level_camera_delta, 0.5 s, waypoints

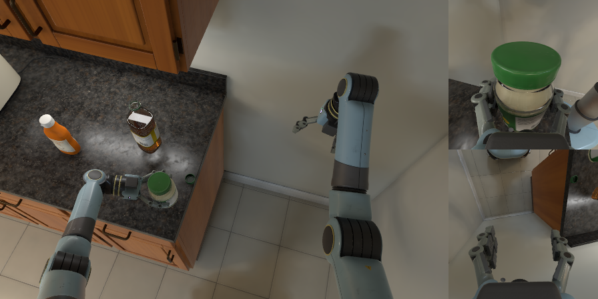R 247 803 462, -17 98 5, -92 -17 35, 95. L -177 1016 388, 96 26 -2, -2 1 -100, 81. Camera 2039, 0 88 47, 100 0 0

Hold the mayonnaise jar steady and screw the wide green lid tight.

R499504499500500501500 L515495503500500501480
